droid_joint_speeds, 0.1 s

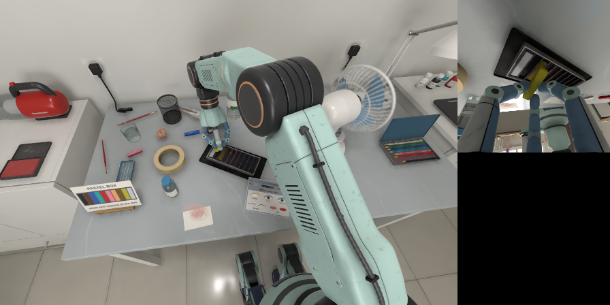R joints -17 43 67 -1 85 139, 471 158 64, -42 -10 -90, -44 -85 30, 16, tips 0 -17 146, 13 9 145, -12 9 145. Torso joints 147. Base. Head -10 56. Camera 54 198 635, 55 -10 -83, -17 -98 0

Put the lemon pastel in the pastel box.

[0.00, 0.17, -0.17, 0.00, 0.07, 0.01, 0.99, 0.000, 0.000, 0.000, 0.000, 0.000, 0.000, 0.000, 0.000, 0.000, 0.000, 0.000, 0.000, 0.00, 0.00, 0.00]
